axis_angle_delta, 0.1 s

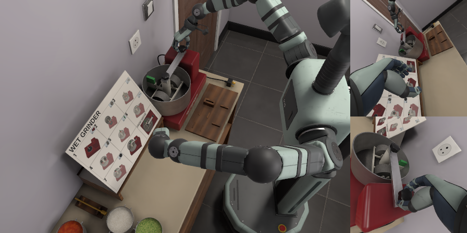R 549 -440 1054, -4 3 -100, 92 40 -2, 29, tips 13 18 105, 19 59 105, 5 61 105, -8 36 46. L 564 150 1146, 1 0 -100, -17 98 0, 45, tips 12 -11 104, 18 -68 106, 3 -68 105, -10 -69 102. Base. Camera 450 640 2085, 8 -55 -83, -100 -9 -4

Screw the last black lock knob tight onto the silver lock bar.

right position: -0.1 -0.1 -0.6; rotation: 0.35 0.90 -0.26 0.1; gripper: 1.4; thumb: 0.2 1.8 -0.4; index: -0.1 -1.0 -0.2; middle: 0.0 -0.9 -0.3; ring: 0.0 0.0 0.0
left position: 0.0 0.0 0.0; thumb: 0.0 0.0 0.0; index: 0.0 0.0 0.0; middle: 0.1 0.0 0.0; ring: 0.0 0.0 0.0
base: 0.0 0.0 0.0
